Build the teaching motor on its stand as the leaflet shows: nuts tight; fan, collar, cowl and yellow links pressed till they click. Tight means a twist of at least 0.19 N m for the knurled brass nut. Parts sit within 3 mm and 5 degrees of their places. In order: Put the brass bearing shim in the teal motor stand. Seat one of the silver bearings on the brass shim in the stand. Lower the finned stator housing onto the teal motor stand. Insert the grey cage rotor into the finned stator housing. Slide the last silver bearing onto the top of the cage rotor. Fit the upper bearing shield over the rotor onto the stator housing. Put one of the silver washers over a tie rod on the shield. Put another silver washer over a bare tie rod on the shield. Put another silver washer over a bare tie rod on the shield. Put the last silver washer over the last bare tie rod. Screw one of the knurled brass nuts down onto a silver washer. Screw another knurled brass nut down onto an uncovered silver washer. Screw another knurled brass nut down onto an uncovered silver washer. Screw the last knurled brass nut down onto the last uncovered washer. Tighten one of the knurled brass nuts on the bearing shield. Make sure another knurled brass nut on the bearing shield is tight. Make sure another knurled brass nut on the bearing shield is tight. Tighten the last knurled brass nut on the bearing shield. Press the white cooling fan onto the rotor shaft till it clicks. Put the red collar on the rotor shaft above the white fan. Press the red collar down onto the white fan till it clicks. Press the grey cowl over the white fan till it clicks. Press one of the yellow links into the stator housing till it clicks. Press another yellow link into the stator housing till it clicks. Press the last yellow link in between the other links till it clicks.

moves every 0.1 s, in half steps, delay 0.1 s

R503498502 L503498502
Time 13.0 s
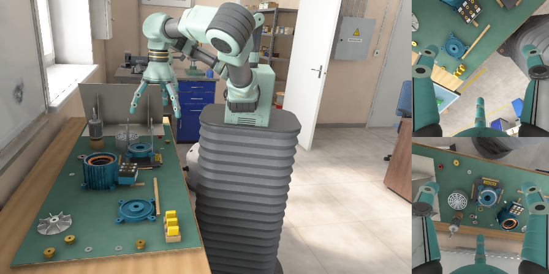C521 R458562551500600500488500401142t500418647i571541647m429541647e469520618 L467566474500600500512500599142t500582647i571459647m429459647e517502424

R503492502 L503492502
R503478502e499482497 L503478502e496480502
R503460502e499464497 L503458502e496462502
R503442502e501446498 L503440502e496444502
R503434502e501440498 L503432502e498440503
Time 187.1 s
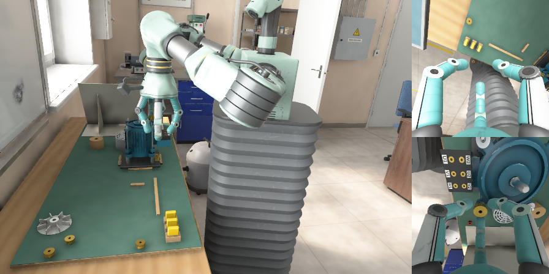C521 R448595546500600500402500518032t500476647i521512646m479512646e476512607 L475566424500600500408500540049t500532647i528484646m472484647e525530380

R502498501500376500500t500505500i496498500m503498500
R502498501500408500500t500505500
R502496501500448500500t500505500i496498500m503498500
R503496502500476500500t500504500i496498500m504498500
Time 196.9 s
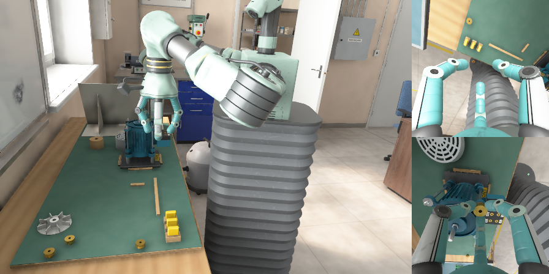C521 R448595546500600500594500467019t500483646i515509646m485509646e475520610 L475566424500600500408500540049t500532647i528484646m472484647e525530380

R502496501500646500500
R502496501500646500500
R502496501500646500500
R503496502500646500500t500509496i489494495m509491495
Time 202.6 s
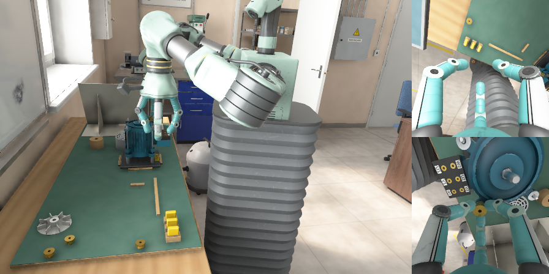C521 R448595546500600500427500568019t500482646i515508646m485509646e476512607 L475566424500600500408500540049t500532647i528484646m472484647e525530380

R504496501499646502500
R504496501499646502500
R504494501498646499500
R504496501498648499500
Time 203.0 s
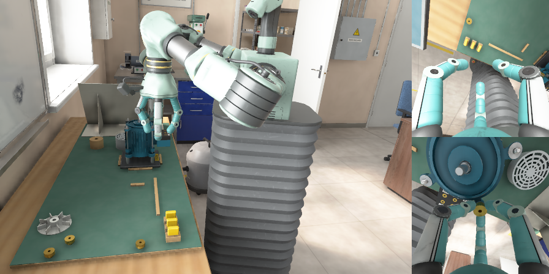C521 R448595546500600500493500600019t500483646i515508647m485509646e476514608 L475566424500600500408500540049t500532647i528484646m472484647e525530380

R503496499498648499500m510490494
R503496499500646500500
R503494499500646500500
R503494499500646500500
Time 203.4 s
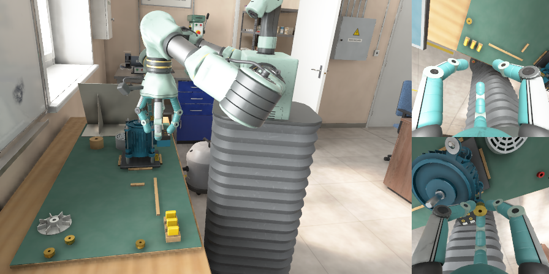C521 R448595547500600500578500563019t500483646i515508647m485509646e475517609 L475566424500600500408500540049t500532647i528484646m472484647e525530380

R503496499500646500500
R503496499500646500500e497512501
R502494501500646500500
R502494501499646502500
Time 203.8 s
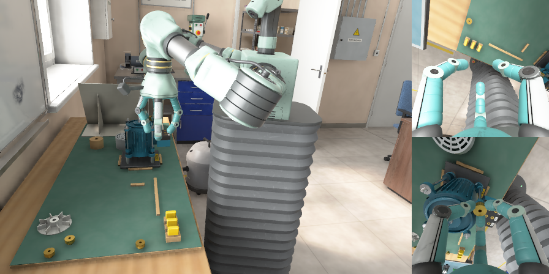C521 R448595546500600500600500493019t500482646i515508647m486509646e475519610 L475566424500600500408500540049t500532647i528484646m472484647e525530380

R502494501500648500500
R502496501500648500500
R502496501500646500500
R502496501500646500500
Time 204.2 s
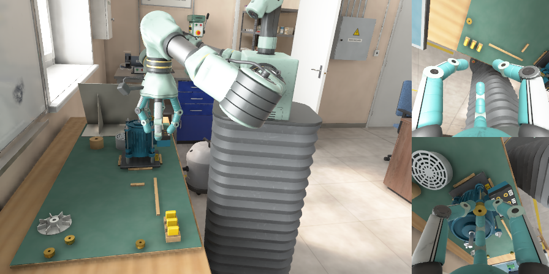C521 R449595546500600500559500419019t500482646i515508647m485509646e475522610 L475566424500600500408500540049t500532647i528484646m472484647e525530380

R502494501500646500500
R502494501500642500500t500507497i489495495m507493496
R502494501500614500500t500503499i496498499m502498499
R501496503499578502500t500499500i501500500m500501500
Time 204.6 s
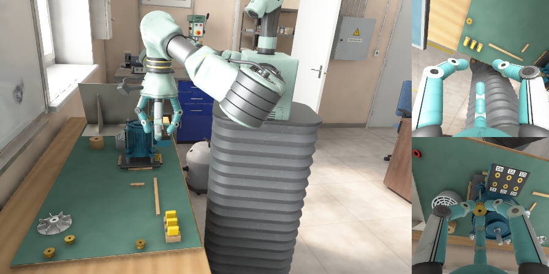C521 R448595546500600500479500402019t500482646i515508647m485509646e474526611 L475566424500600500408500540049t500532647i528484646m472484647e525530380

R503496502499528502500t500498500i502501500m498501500
R503496502500484500500t500497499i502502499m497501499
R503498502500434500500t500497499i503502499m496502499
R503498502500398500500m497502500
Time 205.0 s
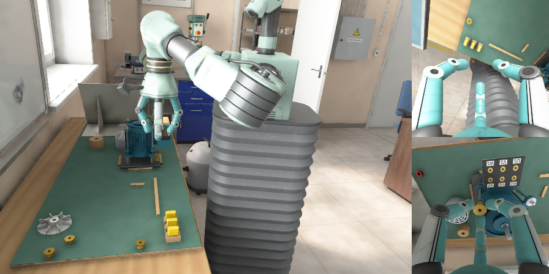C521 R448595546500600500470500405026t500478646i518510646m482510646e474527612 L475566424500600500408500540049t500532647i528484646m472484647e525530380

R503498502500376500500i503502500
R503498502500368500500t500499501m498501501
R503498502502366501500
R503498502500364500500
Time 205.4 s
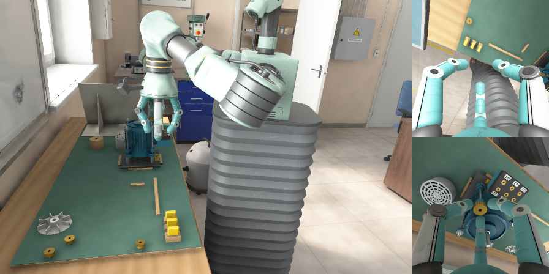C521 R448595546500600500534500406031t500476646i521511646m480512646e474524611 L475566424500600500408500540049t500532647i528484646m472484647e525530380

R503498502500364500500
R502496501500366500500e501478491
R502498501499366502500
R503498502499366502500
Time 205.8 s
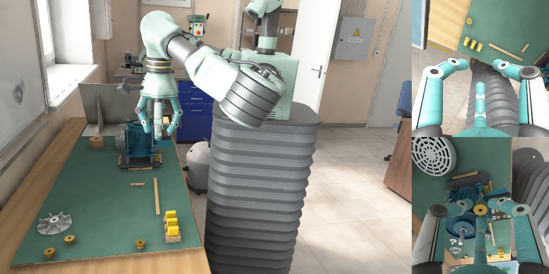C521 R448595546500600500591500458032t500476647i521512646m480512646e475521610 L475566424500600500408500540049t500532647i528484646m472484647e525530380

R503498502500364500500
R503498502500364500500
R502496501500364500500
R501496503500370500500t500505500i497498500m503498500
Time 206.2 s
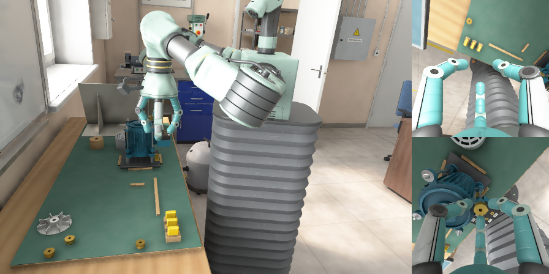C521 R448595546500600500589500545032t500476647i521512646m480512646e475517609 L475566424500600500408500540049t500532647i528484646m472484647e525530380

R503498502500394500500t500506500i496498500m504497500
R503498502499424502500t500506500i496498500
R503498502499458502500t500504500i496498500m504498500
Ri496498500m504498500
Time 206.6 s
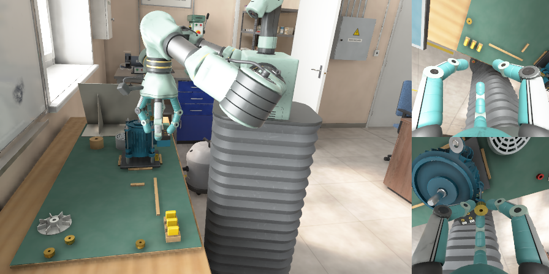C521 R448595546500600500557500582022t500482647i518510647m483510647e475516608 L475566424500600500408500540049t500532647i528484646m472484647e525530380

Rt500504498i496497498m505498498
Rt500508496i491494495m510495495
Rt500511494i487492492m514493492
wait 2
R502496504500516500500
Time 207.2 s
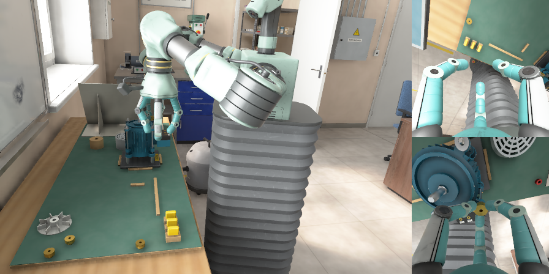C521 R448595546500600500554500584018t500484646i516509646m484508646e475516609 L475566424500600500408500540049t500532647i528484646m472484647e525530380

R502496504500536500500m513495493
R502496504500576500500
R502496504500610500500
R502496504500634500500e497510501
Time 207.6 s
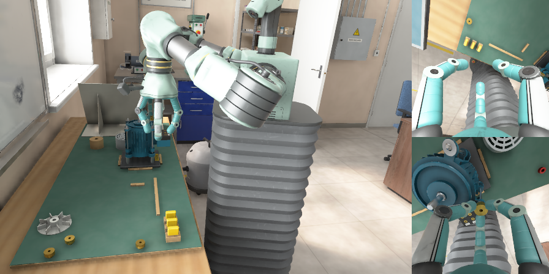C521 R448595546500600500580500560018t500484646i516509646m485509646e475517609 L475566424500600500408500540049t500532647i528484646m472484647e525530380

R504496505500644500500
R504496505500646500500
R505496503500646500500
R505496503500646500500
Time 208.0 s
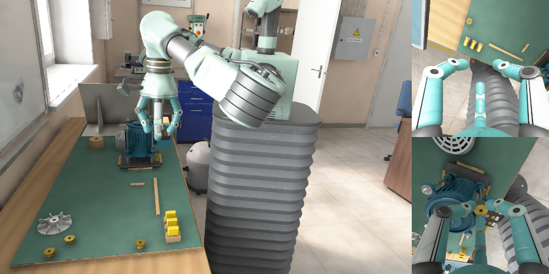C521 R448595546500600500598500480019t500484646i516508646m485509646e475519610 L475566424500600500408500540049t500532647i528484646m472484647e525530380

R505496503500646500500
R505496503500646500500
R506496502500646500500
R506496502498646499500m512493494
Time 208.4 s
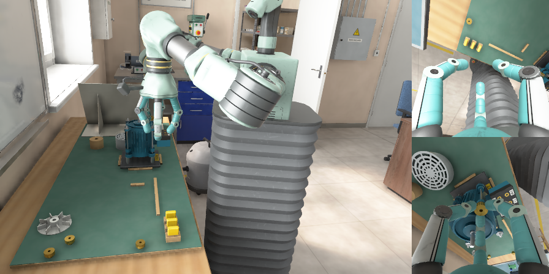C521 R448595546500600500549500413019t500484646i516508646m485509646e474523611 L475566424500600500408500540049t500532647i528484646m472484647e525530380

R506496502498640499500
R504496501498612499500
R504496501500580500500e496510495
R504496501500544500500
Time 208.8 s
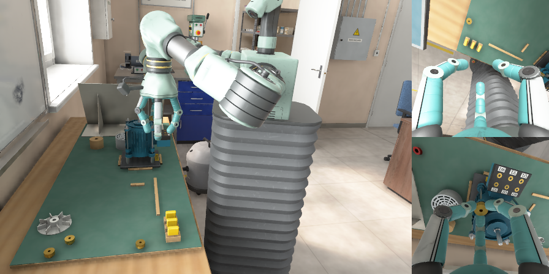C521 R448595547500600500481500402018t500484646i516509646m485509646e474526612 L475566424500600500408500540049t500532647i528484646m472484647e525530380

hold
hold
hold
hold
Rt500505498i493497497m506496497
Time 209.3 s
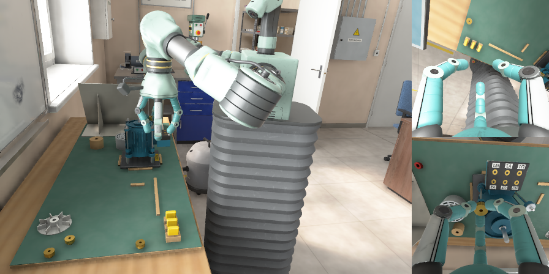C521 R448595547500600500473500404019t500484646i516509646m485508646e474526612 L475566424500600500408500540049t500532647i528484646m472484647e525530380

Rt500499500i499500500m501500500
Rt500499500i501501500m499501500
R504496501t500498500i502501500m498501500
Rt500497500i503502500m497502500
hold
Ri501501500
Rt500498500
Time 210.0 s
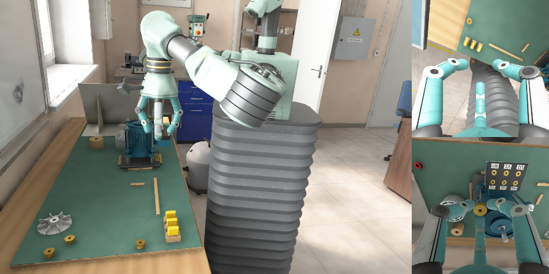C521 R449595546500600500473500404027t500479647i519510646m481510646e474526612 L475566424500600500408500540049t500532647i528484646m472484647e525530380

Rt500498500i500501500
Ri501501500m499501500
R502486504t500499500 L501508498500492500500t500495500i496502500m504503500
R504464505 L499530490500482500500
R511442519500498500500 L495560479500472500500t500495500i496502500m504502500
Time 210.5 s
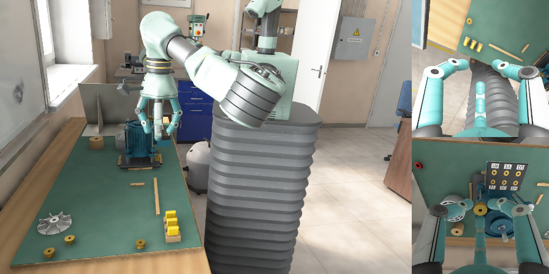C521 R448593547500600500473500404031t500477647i520512646m480512647e474525612 L475568423500600500407500536042t500529647i526485646m474486647e525531380

R523432542500496500500 L491586470500466500500t500498499i497502499m503502499
R536436572500494500500 L489604463499464502500t500494498i493504497m507504497
R548444597500494500500 L488614461499464502500t500498500i499501500m502501500
R555456615500494500500 L486620459499464502500t500496499i496502499m504502499
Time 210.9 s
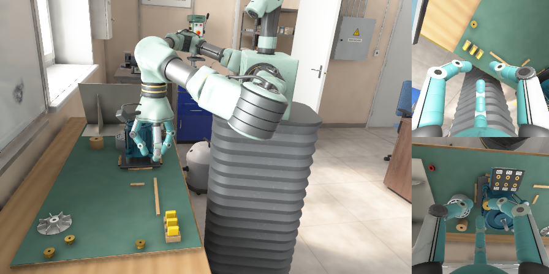C521 R453583556500600500476500403031t500477647i520512646m480512647e481518621 L472584417500600500401500517031t500524645i520488645m480489645e530537378

R560464622500494500500 L487622458500464500500t500503501i502498502m497498502
R561470623500494500500 L486622457500464500500
R560470622500494500500 L486622457499464502500
R560470622501494498500 L486618457499464502500
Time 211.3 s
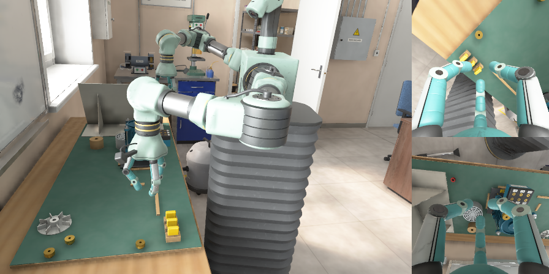C521 R463577577499600499479499402031t500477647i520512646m480512647e496516640 L470606410501600500400501495036t500526646i522487647m477487647e532541377

R560472622501494498500e608496583 L486612459499464502500i501500500
R560472622 L489596466499464502500
R560472622501494498500 L491576474499466502500
R560472622 L497548483499472502500
